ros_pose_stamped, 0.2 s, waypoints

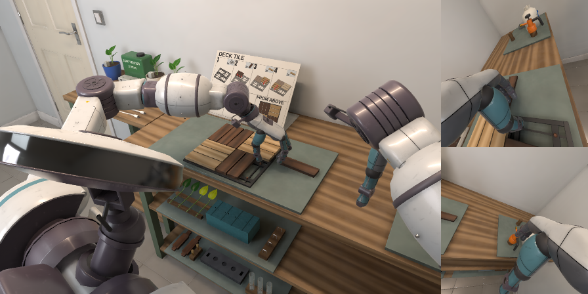R 644 -264 277, 0 0 -100, 97 -26 0, 119, tips 21 -14 152, 30 130 154, 6 130 155. L 785 143 73, -1 2 -100, -64 77 2, 50, tips 21 -23 154, 30 -93 155, 6 -93 155. Base. Camera 56 -382 753, 56 59 -57, 70 -72 -6
right_pose: {position: {x: 0.6442, y: -0.2642, z: 0.2766}, orientation: {x: 0.794, y: 0.608, z: 0.000, w: 0.001}}
right_gripper: {position: 0.1190}
right_thumb: {thumb_x: 0.0213, thumb_y: -0.0136, thumb_z: 0.1519}
right_index: {index_x: 0.0299, index_y: 0.1296, index_z: 0.1536}
right_middle: {middle_x: 0.0057, middle_y: 0.1303, middle_z: 0.1545}
left_pose: {position: {x: 0.7851, y: 0.1425, z: 0.0733}, orientation: {x: 0.339, y: -0.941, z: -0.012, w: 0.003}}
left_gripper: {position: 0.0497}
left_thumb: {thumb_x: 0.0211, thumb_y: -0.0229, thumb_z: 0.1535}
left_index: {index_x: 0.0299, index_y: -0.0928, index_z: 0.1547}
left_middle: {middle_x: 0.0057, middle_y: -0.0931, middle_z: 0.1549}
base: {forward: 0.0000, left: 0.0000, turn_left: 0.000}

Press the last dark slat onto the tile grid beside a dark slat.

right_pose: {position: {x: 0.6445, y: -0.2645, z: 0.2765}, orientation: {x: 0.794, y: 0.608, z: 0.001, w: 0.001}}
right_thumb: {thumb_x: 0.0212, thumb_y: -0.0135, thumb_z: 0.1519}
right_index: {index_x: 0.0300, index_y: 0.1295, index_z: 0.1536}
right_middle: {middle_x: 0.0057, middle_y: 0.1302, middle_z: 0.1545}
left_pose: {position: {x: 0.8001, y: 0.1294, z: 0.0728}, orientation: {x: 0.419, y: -0.908, z: -0.009, w: -0.003}}
left_gripper: {position: 0.0499}
left_thumb: {thumb_x: 0.0212, thumb_y: -0.0234, thumb_z: 0.1535}
left_index: {index_x: 0.0299, index_y: -0.0922, index_z: 0.1547}
left_middle: {middle_x: 0.0057, middle_y: -0.0924, middle_z: 0.1548}
base: {forward: 0.0001, left: 0.0000, turn_left: 0.000}
